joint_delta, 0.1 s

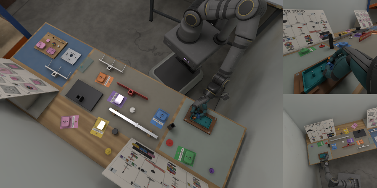R joints -102 47 -41 113 89 -28 37, 397 397 826, 50 62 -60, 80 -60 5, 5, tips 15 26 90, 15 50 92, 6 37 56. Torso joints 470. Base. Camera 704 330 1640, -19 -26 -95, -76 65 -2

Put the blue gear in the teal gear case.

R496461494509518494453499t500501500i499502500m500500500 B500500500
